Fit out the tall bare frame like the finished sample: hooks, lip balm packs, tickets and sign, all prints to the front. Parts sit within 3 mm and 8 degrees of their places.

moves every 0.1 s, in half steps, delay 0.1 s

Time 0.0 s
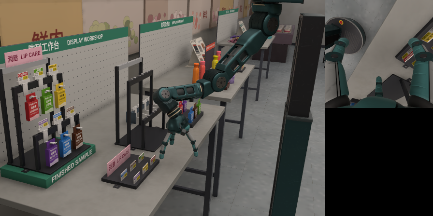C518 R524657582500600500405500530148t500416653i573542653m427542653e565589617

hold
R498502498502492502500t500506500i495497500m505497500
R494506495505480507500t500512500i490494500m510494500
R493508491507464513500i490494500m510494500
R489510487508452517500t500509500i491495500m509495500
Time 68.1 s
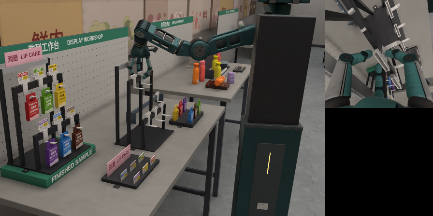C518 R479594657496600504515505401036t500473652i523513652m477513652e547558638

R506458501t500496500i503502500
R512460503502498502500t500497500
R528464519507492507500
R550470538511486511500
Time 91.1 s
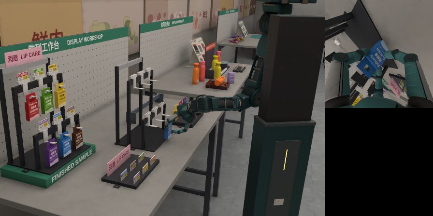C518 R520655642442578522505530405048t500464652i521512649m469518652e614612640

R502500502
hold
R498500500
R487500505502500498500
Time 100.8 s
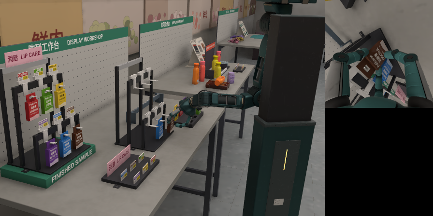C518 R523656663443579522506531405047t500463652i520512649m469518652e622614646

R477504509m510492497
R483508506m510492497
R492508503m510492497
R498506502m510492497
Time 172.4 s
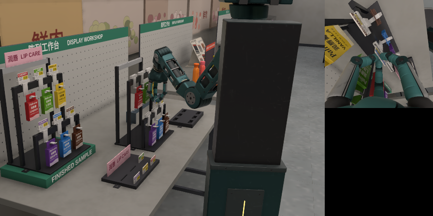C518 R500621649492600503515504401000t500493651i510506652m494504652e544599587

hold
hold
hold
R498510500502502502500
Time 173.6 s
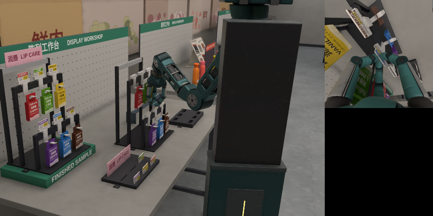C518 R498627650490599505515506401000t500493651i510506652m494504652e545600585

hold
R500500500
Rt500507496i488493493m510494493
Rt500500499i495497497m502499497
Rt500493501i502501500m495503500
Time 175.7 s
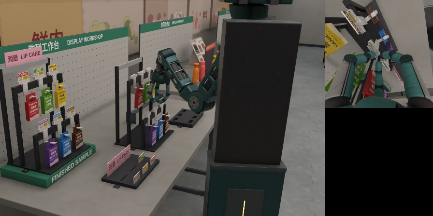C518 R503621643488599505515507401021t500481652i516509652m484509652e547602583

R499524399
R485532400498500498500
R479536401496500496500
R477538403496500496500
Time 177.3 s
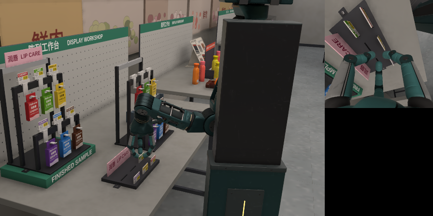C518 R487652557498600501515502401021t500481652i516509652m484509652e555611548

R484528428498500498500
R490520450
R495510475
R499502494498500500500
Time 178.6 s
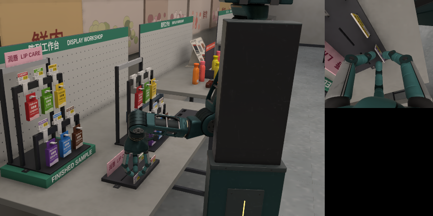C518 R484663543500600500515500401018t500483652i515509652m485509652e550610543

Rt500505500i496498500m504498500
Rt500505500i496498500m504498500
Rt500505500i496498500m504498500
Rt500505500i499500500m504498500
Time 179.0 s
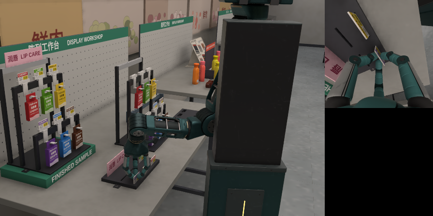C518 R484665543500600499516500401007t500489653i511506652m489506652e550610543

Rt500499500m504497500
Rm505497500
Rt500502499i497498499m502499499
Rt500508497i492495496m506497496
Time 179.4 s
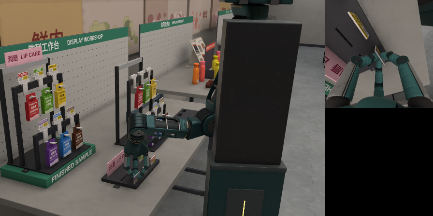C518 R484665543500600500516500401005t500490653i511507653m492504653e550610543

R500488500t500512495i487492493m511494492
R500474502t500512494i485491491m513492491
R496460514
R494452532500500502500
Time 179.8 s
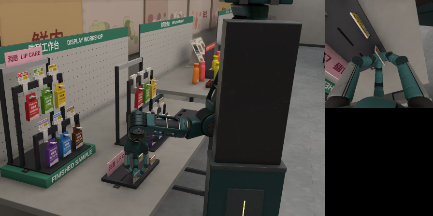C518 R484662543500600500516500401001t500493652i510506653m494504652e550610543

R498446554500500504500
R506444573502500504500
R513446582502502504500
R518450587
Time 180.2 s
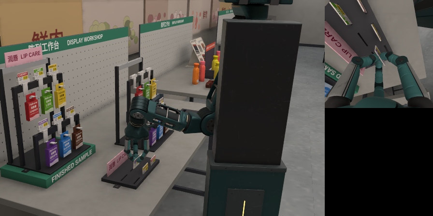C518 R483651554497600500516500401000t500493652i510506653m494504652e551610546

R522454587502504502500
R522456587502504502500
R522458587502504502500
R522458587502502502500
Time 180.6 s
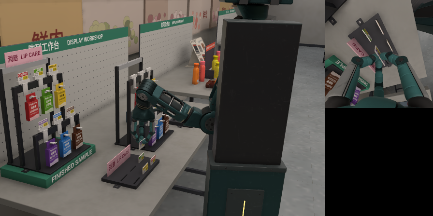C518 R488640573495600500513500401000t500493652i510506653m494504652e553611552

R520458589502502502500
R520458589502504502500
R520460589502504502500
R518460591504502502500
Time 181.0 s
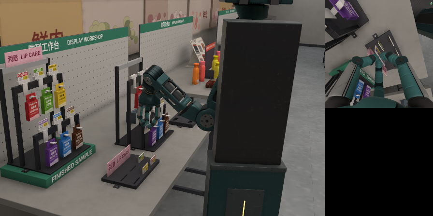C518 R493631593493600500511501401000t500493652i510506653m494504652e551610558

R516464592
R512468592
R499476593502498500500
R488484587504496500500
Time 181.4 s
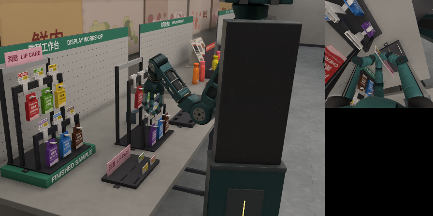C518 R496623613492600501510502401000t500493652i510506653m494504652e547607568

R484494569504494498500
R483500544504494498500
R488500521
R497500506
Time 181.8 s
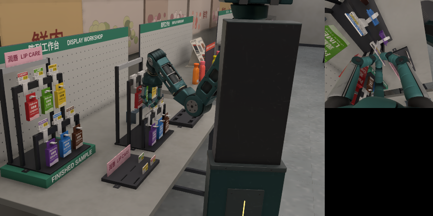C518 R493621628493600503515504401000t500493652i510506653m494504652e543603576

hold
hold
hold
hold
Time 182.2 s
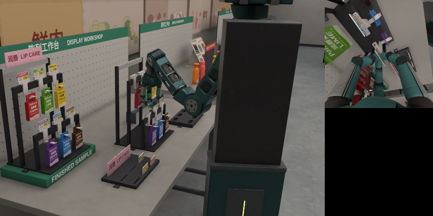C518 R493621629492600504515505401000t500493652i510506653m494504652e542603577

R496510502502498502500
R492518501504496502500
R494520501502498502500
R496518502
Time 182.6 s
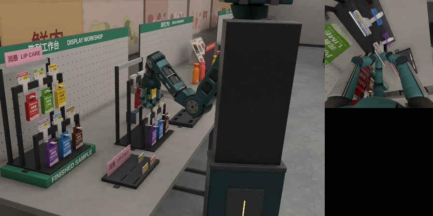C518 R492624629491599505516507402000t500493652i510506653m494504652e543603576

R496514504
R492510503
hold
R498502500
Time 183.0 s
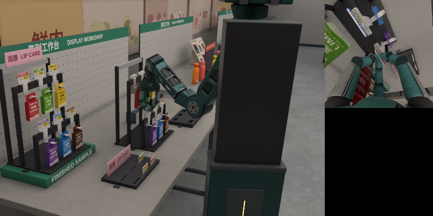C518 R490627630491599505516506401000t500493652i510506653m494504652e544604575

Rt500511494
hold
Rt500508496i490494494m510495494
Rt500503499i496498498m503498498
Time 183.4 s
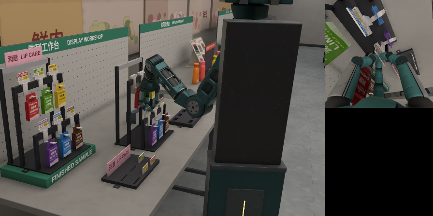C518 R490627630491599505516506401000t500493652i510506652m494504652e544604575

Rt500499500i501500500m499500500
Rt500499500m499501500
Rt500498500i501501500m498501500
Rt500498500i502501500m498501500
Rt500493500i505503500m495503500
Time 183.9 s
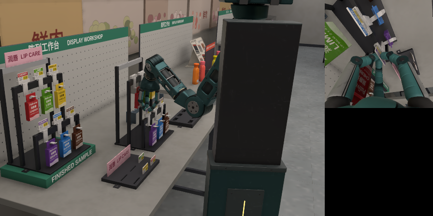C518 R490627630491599505516506401005t500491653i512507653m492505652e544604575

Rt500493500i505503499m495503500
Ri502501500
Ri499500500
hold
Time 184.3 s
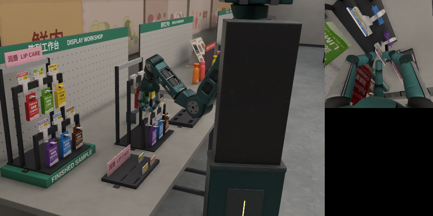C518 R490627630491599505516506401016t500484653i516509653m487508652e544604575

hold
R502482500t500497500i502501500m497502500
R506468497
R520468480500504502500
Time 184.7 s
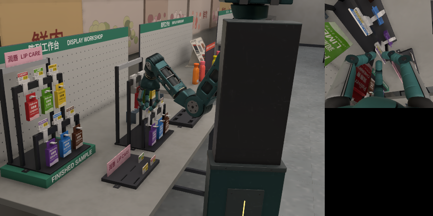C518 R491624630491599505516507402018t500482653i515509653m485508652e543604575

R533478457498508502500
R530500431496506500500
R518522413496504498500
R504540408498500496500
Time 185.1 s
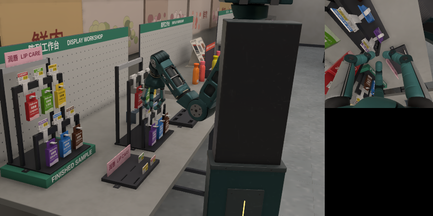C518 R496622619490599504512505401022t500481653i517510653m483510652e546606571

R494552409498498496500
R492558411498498496500
R492558413496500496500
R492558413496498496500
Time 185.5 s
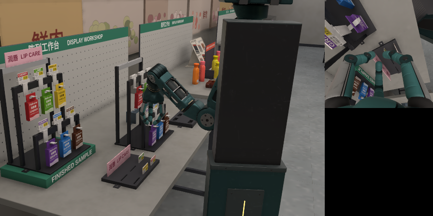C518 R495633598493600503513504401022t500481653i517510653m483510652e553611560

R492558413496498496500
R490558414496498496500
R488558414496498496500
R487558416498498496500
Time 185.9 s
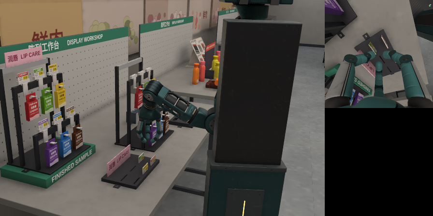C518 R493646579497600502514502401022t500481653i517510653m483510652e559612553

R491554420498498496500
R493542437
R495530455496498498500
R497516477
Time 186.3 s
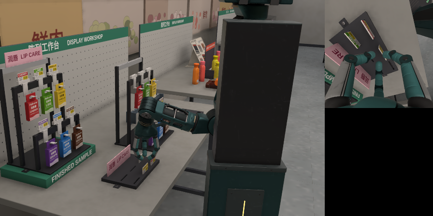C518 R492657563499600501515501401022t500481653i517510653m483510652e559612550

hold
hold
hold
hold
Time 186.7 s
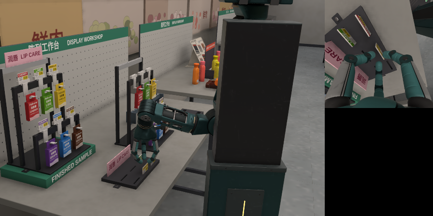C518 R491658562500600500516500401022t500481653i517510653m483510652e559612549

R500516500
R500532500502502500500t500503500i497498500m502499500
R500536500t500505500i495497500m504498500
R500528500500500502500t500505500
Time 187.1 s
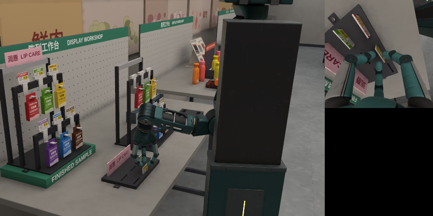C518 R491663562500600501515501401019t500482653i516509653m484509652e559612549

R500516498t500505500i495497500m504498500
Rt500505500i495497500m504498500
Rt500505500i495497500m504498500
Rt500505500i494497499m504497500
